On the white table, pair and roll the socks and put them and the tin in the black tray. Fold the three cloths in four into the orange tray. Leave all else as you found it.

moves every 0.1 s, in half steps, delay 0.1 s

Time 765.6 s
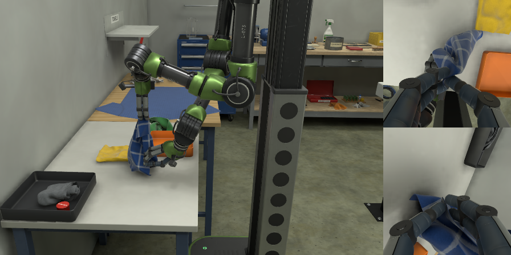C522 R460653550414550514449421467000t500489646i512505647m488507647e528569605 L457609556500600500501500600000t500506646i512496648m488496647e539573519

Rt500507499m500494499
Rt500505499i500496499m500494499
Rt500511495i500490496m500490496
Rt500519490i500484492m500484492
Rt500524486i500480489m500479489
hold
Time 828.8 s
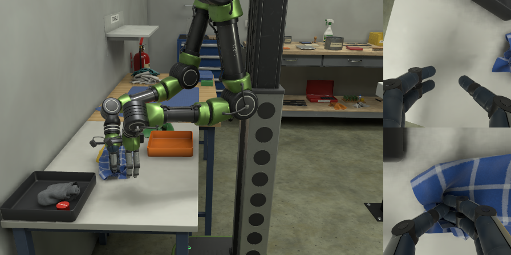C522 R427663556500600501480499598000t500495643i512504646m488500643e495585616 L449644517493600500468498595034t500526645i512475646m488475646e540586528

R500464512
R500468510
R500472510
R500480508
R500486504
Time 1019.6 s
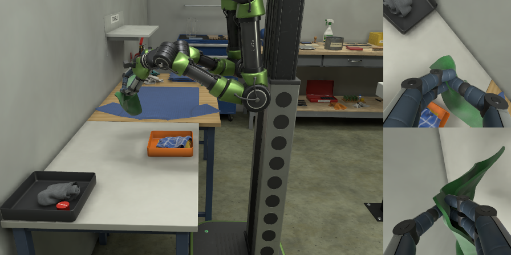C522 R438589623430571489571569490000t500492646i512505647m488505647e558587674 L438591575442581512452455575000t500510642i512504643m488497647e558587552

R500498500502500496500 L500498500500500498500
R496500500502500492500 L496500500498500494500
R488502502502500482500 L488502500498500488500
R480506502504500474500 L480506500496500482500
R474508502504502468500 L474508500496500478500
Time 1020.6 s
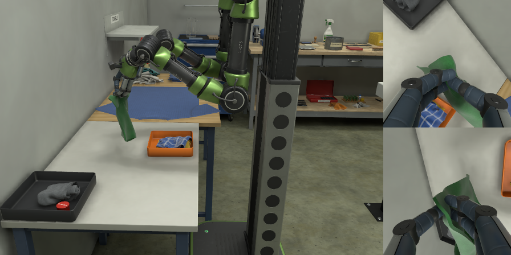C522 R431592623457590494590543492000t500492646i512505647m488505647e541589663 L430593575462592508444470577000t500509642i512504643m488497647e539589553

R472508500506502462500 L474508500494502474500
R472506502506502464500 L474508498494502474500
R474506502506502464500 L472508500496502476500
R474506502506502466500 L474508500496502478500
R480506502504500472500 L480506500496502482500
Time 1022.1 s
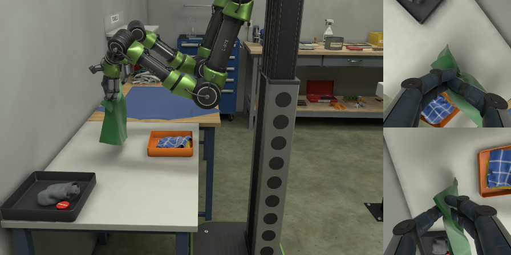C522 R423595624493600499599507492000t500493646i512505647m488505647e514584652 L422597574487599502440490579000t500509642i512503643m488497647e516585554

hold
hold
hold
hold
hold
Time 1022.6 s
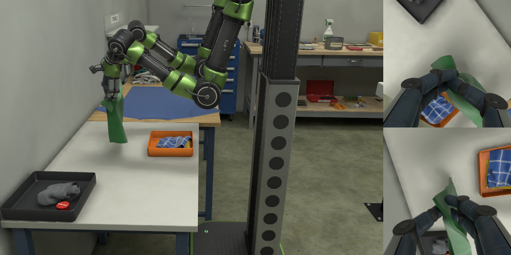C522 R423595624493600499599507492000t500493646i512505647m488506647e514584652 L422597574487599502440490579000t500509642i512503643m488497647e516585554

hold
hold
hold
hold
hold
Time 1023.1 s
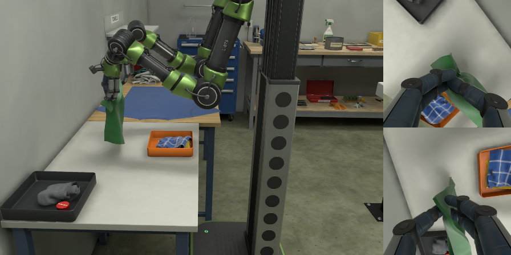C522 R423595624493600499599507492000t500493646i512505647m488506648e514584652 L422597574487599502440490579000t500509642i512503643m488497647e516585554

hold
hold
hold
hold
hold
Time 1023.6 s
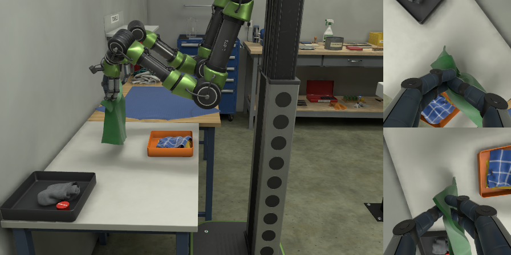C522 R423595624493600499599507492000t500493646i512505647m488506648e514584652 L422597574487599502440490579000t500509642i512503643m488497647e516585554

hold
hold
hold
hold
hold
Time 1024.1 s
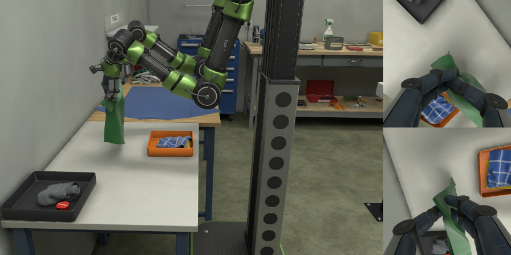C522 R423595624493600499599507492000t500493646i512505647m488506648e514584652 L422597574487599502440490579000t500509642i512503643m488497647e516585554

hold
hold
hold
hold
hold
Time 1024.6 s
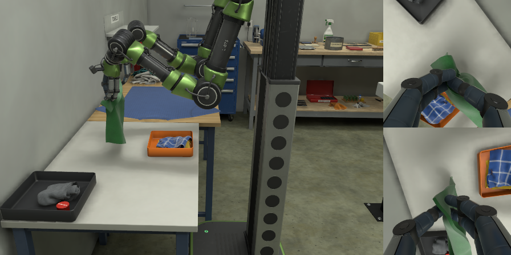C522 R423595624493600499599507492000t500493646i512505647m488506648e514584652 L422597574487599502440490579000t500509642i512503643m488497647e516585554

hold
hold
hold
hold
hold
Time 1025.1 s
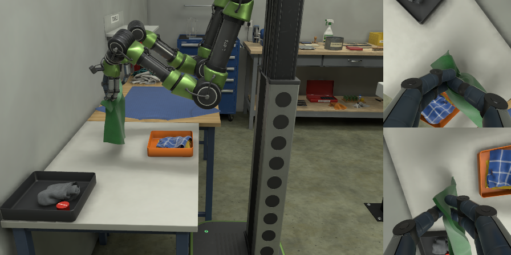C522 R423595624493600499599507492000t500493646i512505647m488506648e514584652 L422597574487599502440490579000t500509642i512503643m488497647e516585554

hold
hold
hold
hold
hold
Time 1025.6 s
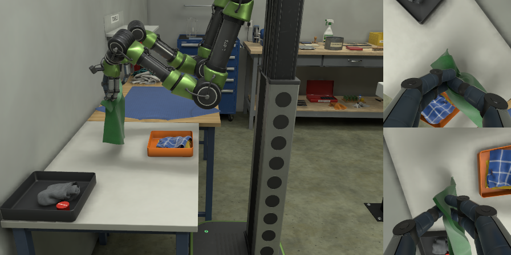C522 R423595624493600499599507492000t500493646i512505647m488506648e514584652 L422597574487599502440490579000t500509642i512503643m488497647e516585554

hold
hold
hold
hold
hold
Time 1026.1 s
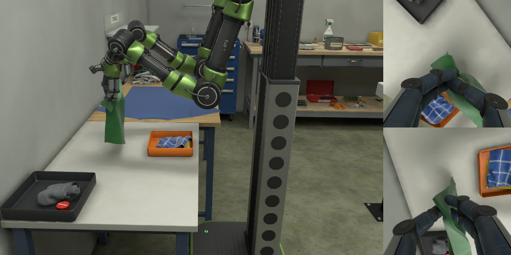C522 R423595624493600499599507492000t500493646i512505647m488506648e514584652 L422597574487599502440490579000t500509642i512503643m488497647e516585554

hold
hold
hold
hold
hold
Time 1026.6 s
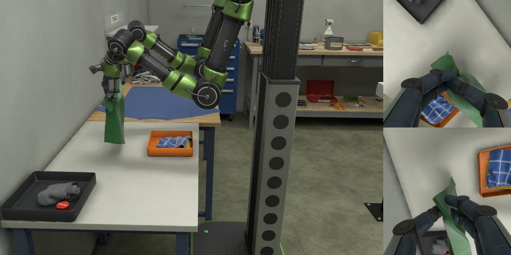C522 R423595624493600499599507492000t500493646i512505647m488506648e514584652 L422597574487599502440490579000t500509642i512503643m488497647e516585554

hold
hold
hold
hold
hold
hold
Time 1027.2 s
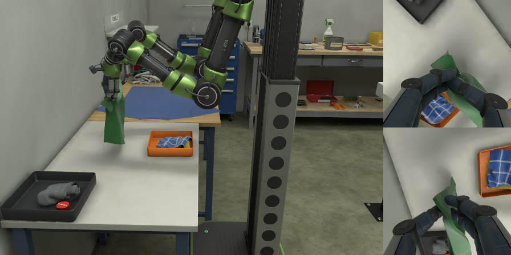C522 R423595624493600499599507492000t500493646i512505647m488506648e514584652 L422597574487599502440490579000t500509642i512503643m488497647e516585554

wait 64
L504498500
R504498496 L506498496500496500500
R506498494 L508496492502494502500
R510496490500500502500 L510496486502492502500
R514494488500500504500 L512494482502490502500
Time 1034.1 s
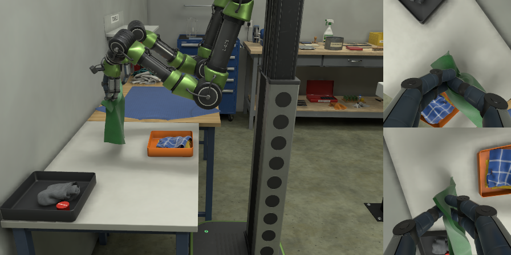C522 R423595623493600499599507492000t500493646i512505647m488506648e514584651 L423597573486599503438489578000t500509642i512504643m488497647e516586554

R516494484498500504500 L514492478502488502500
R516494484498500504500 L516492478502486502500
R516494482498500504500 L516492476502484504500
R516494482500500504500 L516492476502484504500
R516494482500500506500 L518494476502484504500
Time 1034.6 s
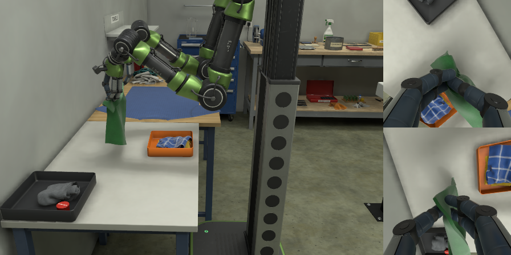C522 R426594619490599498599510492000t500493646i512505647m488506648e516585651 L426595568484599503431487571000t500509642i512504643m488497647e521587553

R518494482 L518492476502486502500
R518494482498500504500 L518494476502486502500
R516494482498500504500 L516492476502486502500
R516494482498502504500 L516494476502484504500
R516494482498502504500 L516492476502484504500
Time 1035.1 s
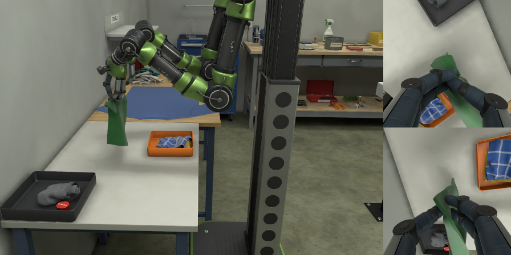C522 R429593615487599498599513492000t500493646i512505647m488506648e518585651 L429594563482598503424484564000t500509642i512504643m488497647e525588553

R516494484500500504500 L516494478502486502500
R516494484500500504500 L514492478502488502500
R512494488500500504500 L512494482500490502500
R510496490 L510496486500492502500
R508496494 L508496492500494502500
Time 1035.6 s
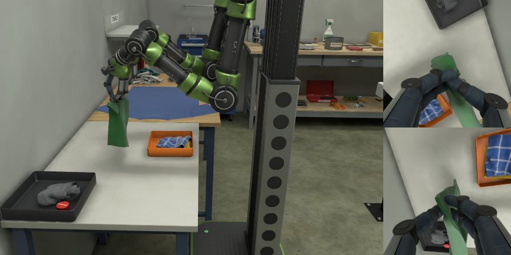C522 R432592612484599498598516491000t500493646i512505647m488506648e520585650 L431593558480598502419482556000t500509642i512504643m488497647e529588552

hold
L504498498500498500500
hold
hold
hold
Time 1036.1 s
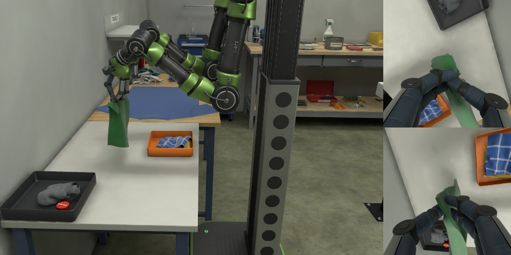C522 R432592611484599498598516491000t500493646i512505647m488506648e521586650 L432593557479598502418482554000t500509642i512504643m488497647e530588552

hold
hold
R502498504
hold
hold
hold
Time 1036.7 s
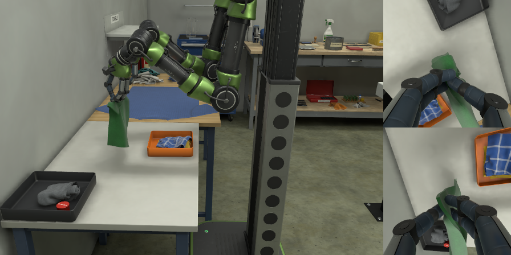C522 R432592611484599498598516491000t500493646i512505647m488506648e521586650 L432593557479598502418482554000t500509642i512504643m488497647e530588552

hold
hold
hold
hold
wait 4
B496504500
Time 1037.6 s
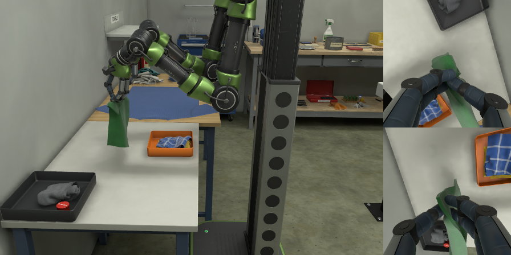C522 R432592611484599498598516491000t500493646i512505647m488506648e521586650 L432593557479598502418482554000t500509642i512504643m488497647e530588552

B489511500
R506498498500500502500 B481520500
B474528500
B467535499
B462540499
